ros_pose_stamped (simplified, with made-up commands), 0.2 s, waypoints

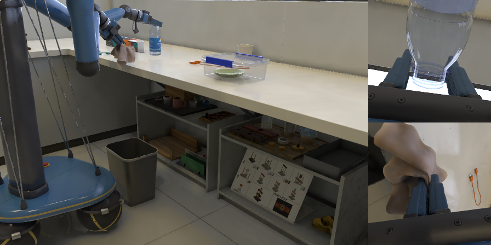R 452 -98 863, 63 -23 -74, 70 -26 67, 8. L 866 -30 937, 84 -42 -34, 44 90 0, 55. Base. Camera -976 -1330 1091, 81 49 -33, 52 -86 0
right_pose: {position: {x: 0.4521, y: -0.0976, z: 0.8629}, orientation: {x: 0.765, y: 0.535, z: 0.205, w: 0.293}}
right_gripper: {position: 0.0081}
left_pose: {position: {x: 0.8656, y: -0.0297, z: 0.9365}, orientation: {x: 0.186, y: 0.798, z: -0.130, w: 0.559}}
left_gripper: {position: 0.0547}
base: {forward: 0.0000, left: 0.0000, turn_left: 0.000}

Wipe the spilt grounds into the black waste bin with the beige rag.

right_pose: {position: {x: 0.4520, y: -0.0976, z: 0.8630}, orientation: {x: 0.765, y: 0.535, z: 0.206, w: 0.295}}
right_gripper: {position: 0.0041}
left_pose: {position: {x: 0.8655, y: -0.0297, z: 0.9367}, orientation: {x: 0.187, y: 0.797, z: -0.130, w: 0.559}}
left_gripper: {position: 0.0518}
base: {forward: 0.0000, left: 0.0002, turn_left: 0.000}
